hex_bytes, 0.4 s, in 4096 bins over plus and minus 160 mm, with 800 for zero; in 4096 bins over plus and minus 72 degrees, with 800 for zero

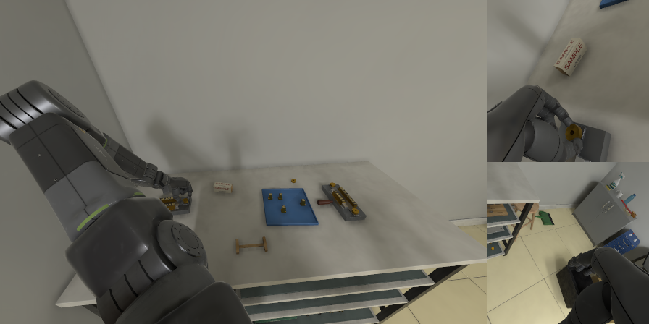R 482 264 -229, 1 100 0, 82 -1 57, 96, tips 15 -12 123, 21 106 124, 4 106 125, -13 107 122, -28 104 102. L -272 530 518, -1 100 0, -63 0 -78, 9, tips 17 -30 125, 16 -63 125, 7 -44 69, -10 -40 61, -21 -40 55. Base. Head 56 32. Camera 576, -1 54 84, 100 2 0

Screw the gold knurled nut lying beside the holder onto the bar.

80A8007FC800800800000800800800800800800800800800800800800800800800806800802801806D2EFFF8027F37F68008008008027FE7C78017F37DE7F27F47DE800800800800800
